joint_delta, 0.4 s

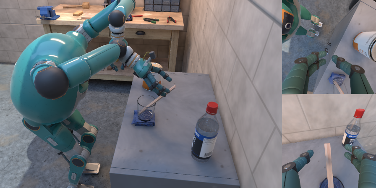R joints 141 87 -94 127 -121 77 -5, 581 -246 204, 83 -14 -54, -16 -99 1, 80, tips 0 -49 146, 12 48 147, -12 48 147. L joints 147 43 -80 106 -56 87 115, 350 -36 155, -1 -1 -100, 94 35 -1, 13, tips 0 16 146, 12 -15 146, -12 -15 147. Torso joints 391. Camera 554 -989 683, -8 81 -58, 99 10 1

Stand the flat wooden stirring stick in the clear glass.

R535510527512569538479500t500500500i500500500m500500500 L500500500500500500500501t500500500i500500500m500500500
